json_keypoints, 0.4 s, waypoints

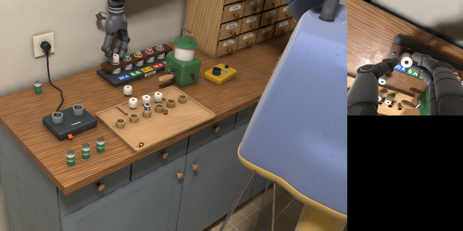R 828 -47 960, 0 1 -100, 8 -100 -1, 31, tips 0 -27 177, 15 26 178, -15 26 178. Camera -201 1221 1817, 41 -71 -57, -83 -55 9
{"arm": {"points": [828.1, -47.9, 1080.1, 826.3, -22.0, 960.3, 830.6, -72.4, 960.0], "thumb": [0.0, -27.3, 176.9], "index": [15.2, 26.2, 178.5], "middle": [-15.2, 25.5, 178.1]}}

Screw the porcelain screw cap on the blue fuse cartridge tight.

{"arm": {"points": [826.6, -48.2, 1074.6, 811.2, -27.7, 954.6, 843.4, -67.3, 954.5], "thumb": [0.0, -26.8, 176.9], "index": [15.2, 25.4, 178.4], "middle": [-15.2, 25.6, 178.4]}}
